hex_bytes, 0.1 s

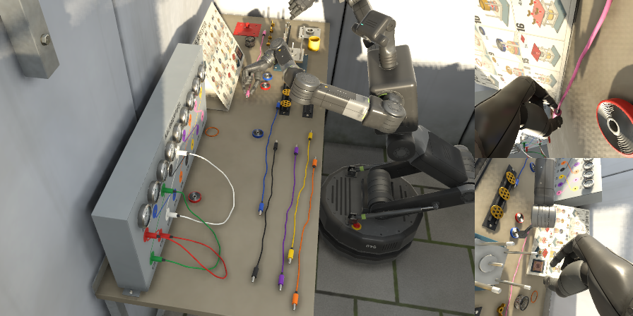R 242 942 1805, -47 82 32, -57 0 -82, 8, tips 15 30 124, 15 63 125, 6 43 74, -10 40 66, -21 39 60. L 44 1145 1541, -17 64 -75, 98 6 -17, 2, tips 14 -34 124, 16 -58 126, 7 -44 63, -10 -42 56, -22 -41 51. Base. Camera 1182, 0 71 71, 100 0 0

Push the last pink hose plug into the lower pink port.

8028087FC800800800EAA8008008008008008008008008008008008008008008007FC800805800800800FFF80080080080080080080080080080080080080080080080089A801
